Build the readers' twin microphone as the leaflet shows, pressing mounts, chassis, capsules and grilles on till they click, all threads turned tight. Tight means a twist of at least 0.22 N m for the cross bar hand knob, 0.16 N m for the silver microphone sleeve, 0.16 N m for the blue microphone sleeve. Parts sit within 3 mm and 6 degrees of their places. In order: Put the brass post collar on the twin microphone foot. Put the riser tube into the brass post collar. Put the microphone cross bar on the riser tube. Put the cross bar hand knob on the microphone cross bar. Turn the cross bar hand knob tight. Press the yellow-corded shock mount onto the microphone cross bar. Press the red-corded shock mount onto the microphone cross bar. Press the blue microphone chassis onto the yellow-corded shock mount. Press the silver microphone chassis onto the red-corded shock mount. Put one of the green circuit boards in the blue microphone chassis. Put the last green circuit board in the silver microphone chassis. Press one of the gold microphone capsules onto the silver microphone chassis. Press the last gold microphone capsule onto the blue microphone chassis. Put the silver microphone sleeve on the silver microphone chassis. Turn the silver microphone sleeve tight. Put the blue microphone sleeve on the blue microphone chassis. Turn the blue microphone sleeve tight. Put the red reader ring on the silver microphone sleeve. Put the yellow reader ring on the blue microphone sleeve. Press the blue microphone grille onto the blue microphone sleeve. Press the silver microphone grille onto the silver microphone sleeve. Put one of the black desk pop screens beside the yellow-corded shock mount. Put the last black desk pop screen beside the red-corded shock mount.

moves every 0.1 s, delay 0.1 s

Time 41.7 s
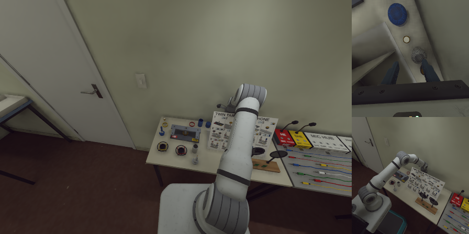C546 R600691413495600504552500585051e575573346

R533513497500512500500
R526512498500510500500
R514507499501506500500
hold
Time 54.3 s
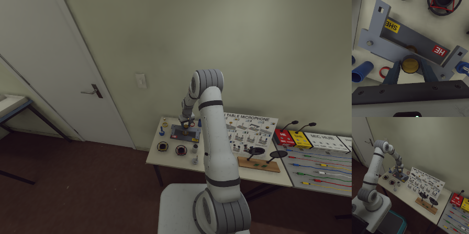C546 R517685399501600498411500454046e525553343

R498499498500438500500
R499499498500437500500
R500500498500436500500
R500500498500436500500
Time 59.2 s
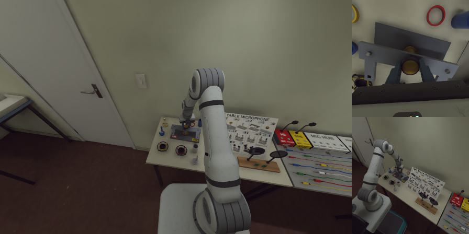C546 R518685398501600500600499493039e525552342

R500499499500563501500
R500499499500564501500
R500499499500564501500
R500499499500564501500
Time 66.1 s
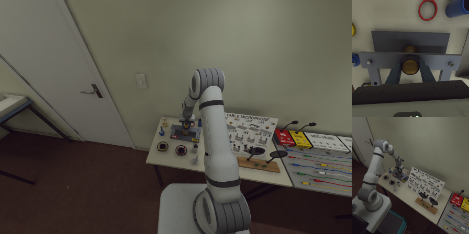C546 R518685398500600500596500471039e526552342

R500500499500564501500
R500500499500564501500
R500500499500564501500
R500500499500563501500
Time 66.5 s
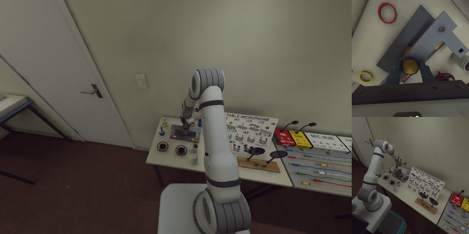C546 R518685398500600500537500407039e525552342

R500500499500563501500
R500500499500564501500
R500500499500564501500
R500500499500564501500
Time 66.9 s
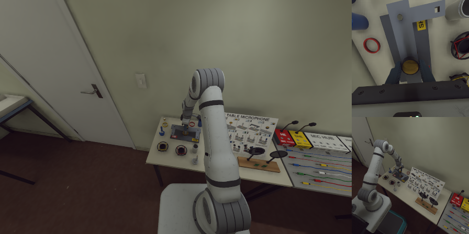C546 R518685398500600500450500413039e526552342

R500500499500560501507
R500500499500539500500
R500500499500516500500
hold
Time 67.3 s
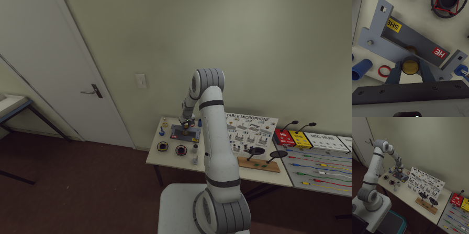C546 R518685398500600500407500463045e525552342

hold
hold
hold
R500500500500475500500
R500500500500450500500
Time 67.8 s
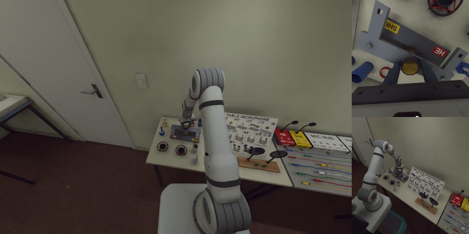C546 R518685398500600500407500462046e526552342

R500500500500437500500
R500499500500437499500
R500499500500437499500
R500500500500436500500
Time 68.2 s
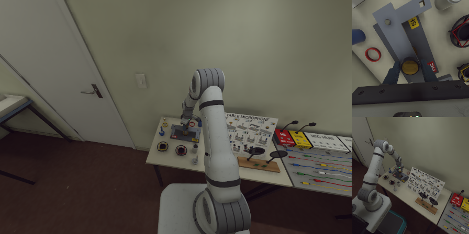C546 R518685398500600500469500405046e525552342

R500500500500436500500
R501500499500436500500
R500499499500436499500
R500500500500437499500
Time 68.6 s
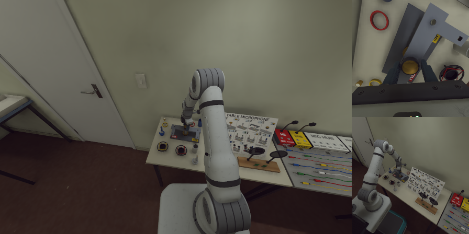C546 R518685398500600500555500417046e526552342

R500500500500437499500
R500500500500436500500
R500499500500436500500
R500499500500436500500
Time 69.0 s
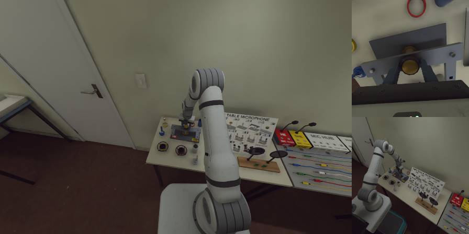C546 R518685398500600500600500491046e526552342

R500500500500436499500
R500500500500437499500
R500500500500437499500
R500500500500436500500
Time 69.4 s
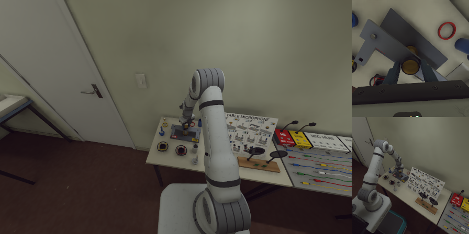C546 R518685398500600500569500572046e525552342

R500500499500436500500
R500500499500436499500
R500499500500436499500
R500499500500437500500
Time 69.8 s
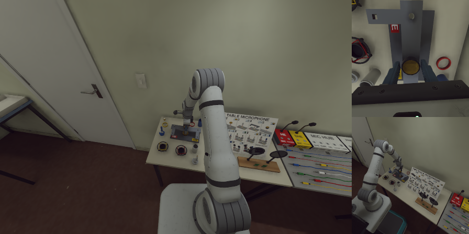C546 R518686398500600500486500599046e525552342

R500500500500437500500
R500500500500441500497
R500500500500461500500
R500500500500484500500
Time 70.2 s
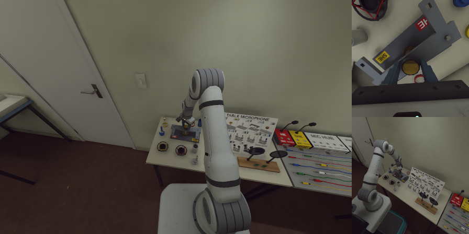C546 R518685398500600500417500556046e526552342

R501500500501497500497
hold
R500499500500500500497
hold
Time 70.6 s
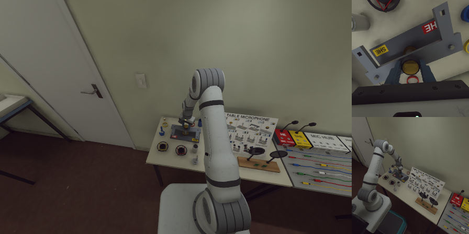C546 R518685398500600501414500551038e526552342

R500500499500500500497
hold
hold
hold
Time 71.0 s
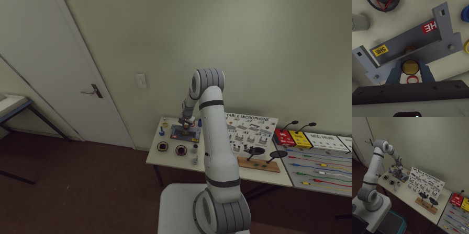C546 R518685398500600500414500551038e526552342

hold
R500500499500525500500
R500500499500550500500
R500500499500563501500
R500500499500564501500
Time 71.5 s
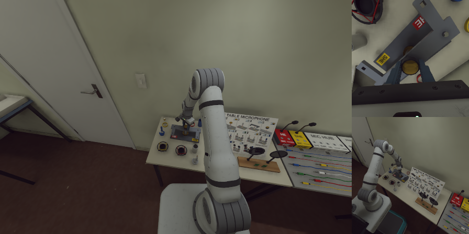C546 R518686398500600500453500588038e525552342

R500500499500564501500
R500500499500564501500
R500500499500564501500
R500500499500564501500
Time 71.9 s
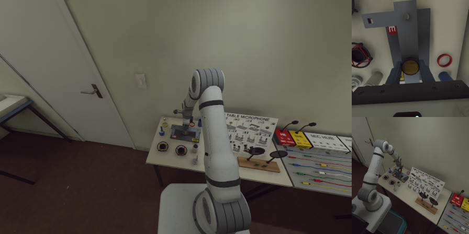C546 R518686398500600500540500592038e525552342

R500500499500564501500
R500500499500564501500
R500500499500564501500
R500500499500564501500
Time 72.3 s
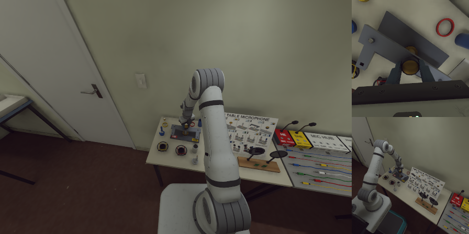C546 R518686398500600500596500526038e525552342

R500500499499564501500
R500500499499564501500
R500500499500564501500
R500500499500563501500
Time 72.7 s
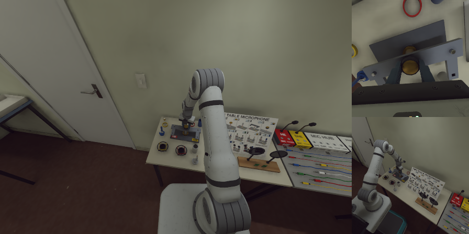C546 R518686398500600500580500441038e525552342

R500500499500563501500
R500500500500564501500
R501500500500564501500
R501500499500564501497
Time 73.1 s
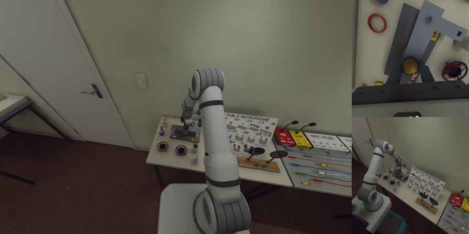C546 R518686398500600500504500400037e526552342

R501500499500564500500
R501500499500564500500
R501500499500564500500
R501500499500560501509
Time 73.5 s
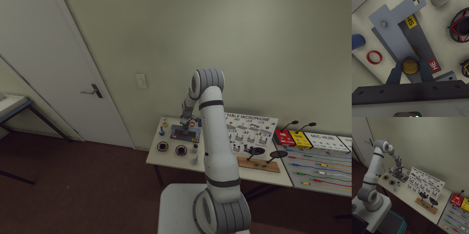C546 R518686398500600500424500434037e525552342

R501500498500539501500
R500499499500516500500
hold
hold
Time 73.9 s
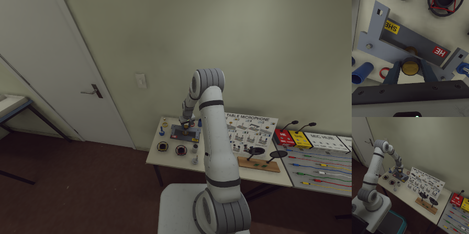C546 R518686398500600500407500464046e525552342

hold
R501500500500475500500
R500500500500450500500
R500500500500437500500
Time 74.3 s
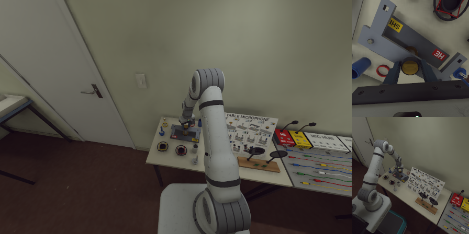C546 R518686398500600500423500436046e526552342

R500500500500437500500
R500500500500436500500
R500499500500436500500
R500499500500436499500
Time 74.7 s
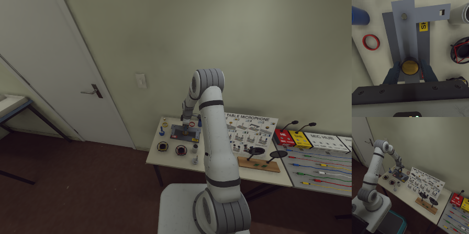C546 R518686398500600500502500400046e526552342

R500499499500437499500
R500500499500437500500
R500500500500436500500
R501500500500436500500
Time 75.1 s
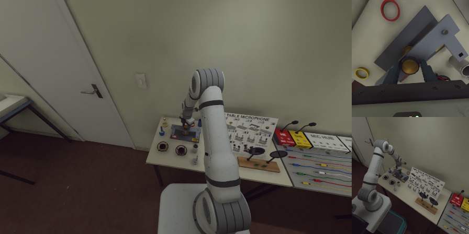C546 R518686398500600500579500439046e526552342

R500500500500436499500
R500500500500436499500
R500500500500436500500
R500500500500437500500
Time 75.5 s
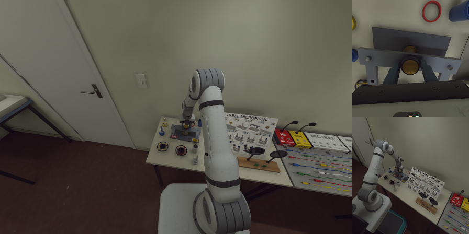C546 R518686398500600500597500525046e526552342

R500500500500437500500
R500499500500436499500
R500499500500436499500
R500499500500436500500
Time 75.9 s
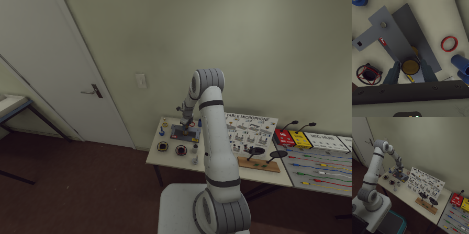C546 R518686398500600500541500591046e525552342

R500500499500437500500
R500500500500437500500
R500500500500436499500
R500500500501436499500
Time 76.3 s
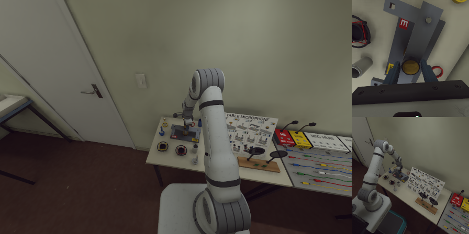C546 R518686398500600500455500589046e525552342

R500500499501440500497
R500499500500461500500
hold
R500500500500498500497
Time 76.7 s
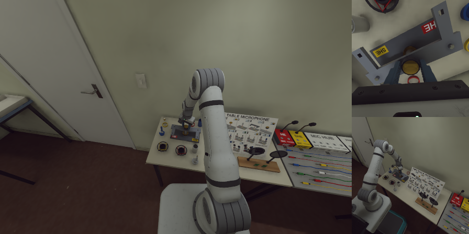C546 R518686398500600500414500551043e525552342

R500500499500500500500
R500500499500500500497
hold
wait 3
R500500499500525500500
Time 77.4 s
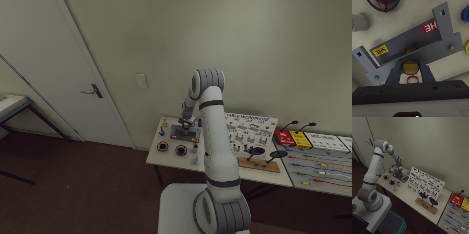C546 R518686398500600500414500551039e525552342

R500500499500550500500
R500500499500563501500
R500500499500564501500
R500500499500564501500
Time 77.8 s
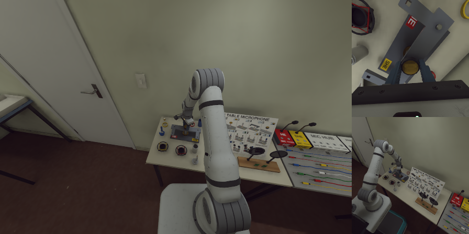C546 R518686398500600500473500596039e525552342

R500500499500564500500
R500500499500565501500
R500500499500565501500
R500500499500565501500
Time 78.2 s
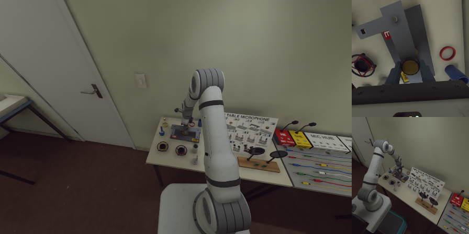C546 R518686398500600500559500581039e525552342

R500500499500564500500
R500500499500564501500
R500500499500564501500
R500500499499565501500
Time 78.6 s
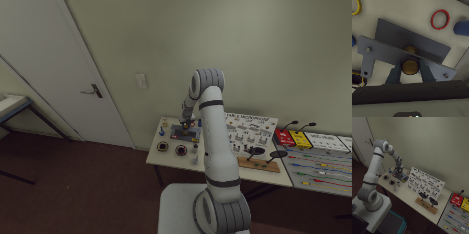C546 R518686398500600500600500505039e525552342

R500500499499564501500
R500500499500564501500
R500500499500564501500
R500500499500564501500
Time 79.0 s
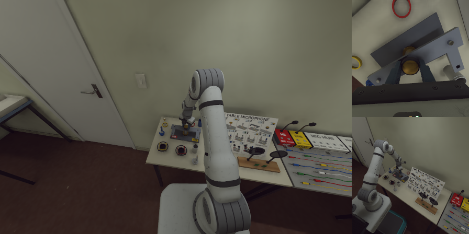C546 R518686398500600500566499425039e525553342

R500500499500564501500
R500500499501564501500
R500500499501564501500
R500500499500564501500
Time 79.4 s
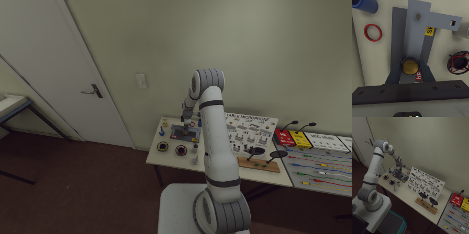C546 R518686398500600500482500402040e526552342

R500500499500564501500
R501500499500565500500
R500500499500560500497
R500500499500540500500
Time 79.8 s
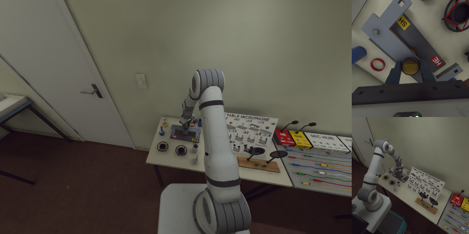C546 R518686398500600500413500451040e526553342

hold
hold
R500499500501501500507
hold
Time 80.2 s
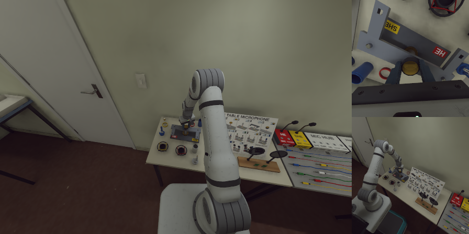C546 R518686398500600500407500464038e526552342

hold
R500499500500500500500
hold
R500499500500500500510
R500499500500500500508
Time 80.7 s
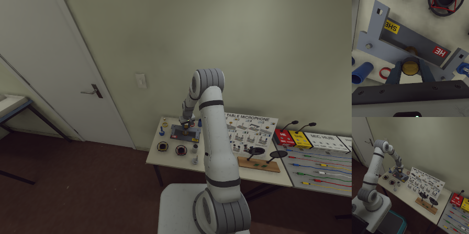C546 R518686398500600500407500464047e526552342

hold
hold
hold
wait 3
R500491500
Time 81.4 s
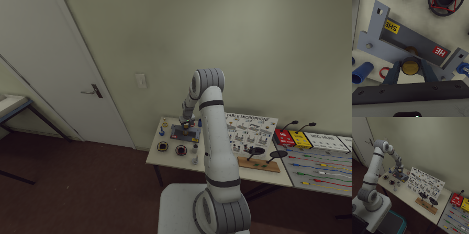C546 R518686398500600500407500464047e526552342

R499483499500499500500
R497481498500495500500
R494486495500490500500
R487490490500486500500
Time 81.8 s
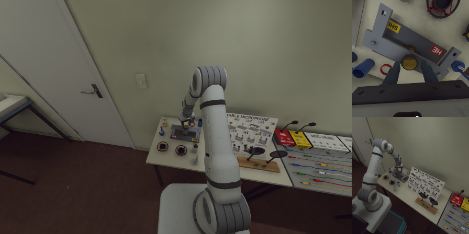C546 R517680397500600500409500458047e525548339

R480491485500483500504
R473491481500481500500
R470491479500481500512
R467491477500481500500
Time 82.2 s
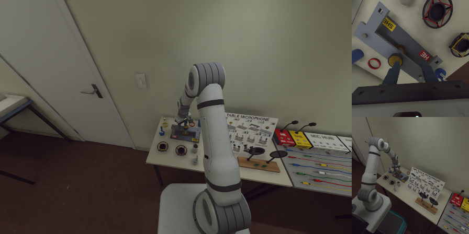C546 R507676390500600500423500436056e520543334

R466491475500481500511
R465491475500481500500
R467491477499481500513
R470492479499481500500
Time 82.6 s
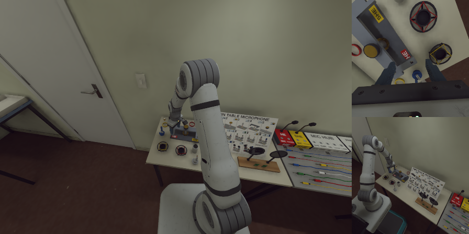C546 R493672380500600500443500418076e513539327

R474494481500481500521
R477495483500481500500
R479495484500481500517
R476495483500482500500
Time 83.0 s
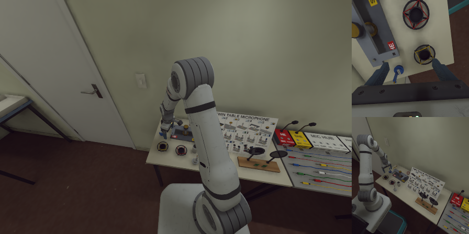C546 R483670373500600500467500406106e508537322

R473494482500482500500
R475494482500482500500
R480495485499484500500
R489497491499491500500
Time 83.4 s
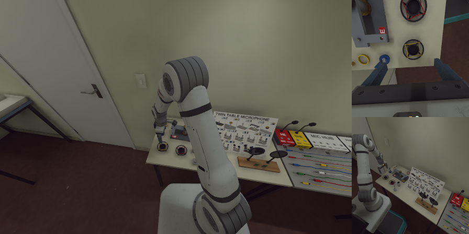C546 R474668366500600500492500400106e503535317

R496499497500497501500
R500500500
R500500500500500500500
hold
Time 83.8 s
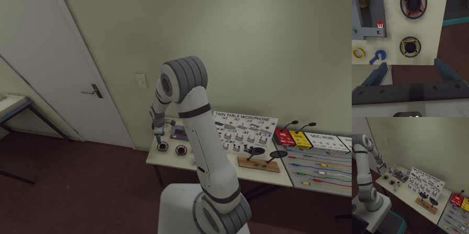C546 R472668365500600500494500400106e503535317

R500500500
hold
hold
hold
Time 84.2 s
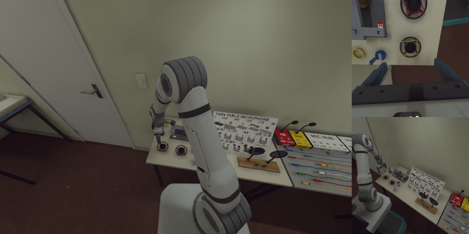C546 R473668365500600500494500400106e503535317

hold
R501500501
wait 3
R500501499
R500507499e500507500
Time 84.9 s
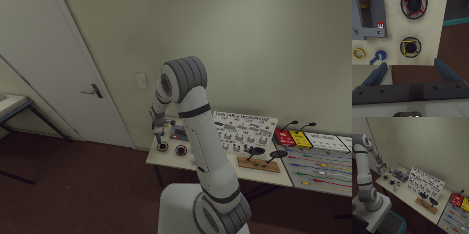C546 R473668365500600500494500400106e503535317

R500515500e500515500
R500522500e500522501
R500526500e499524503
R500525500e499523502
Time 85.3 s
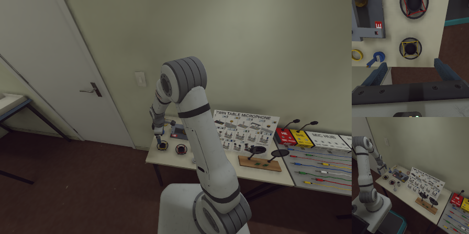C546 R473669365500600500494500400106e502537317

R500522500e500522501
R500521500e500522500
R500521500e501521499
R500522500e500522500
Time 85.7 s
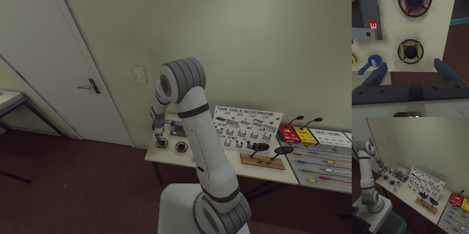C546 R473670365500600500494500400106e502537318

R500521500e501521500
R500521499e500521500
R500518500e501520498
R500512500e503515496
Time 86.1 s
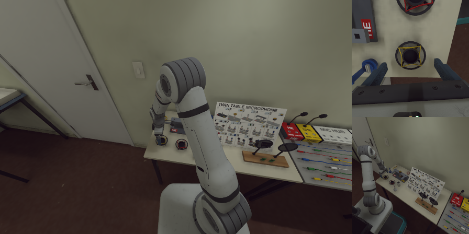C546 R473670365500600500494500400106e502537318

hold
hold
hold
hold
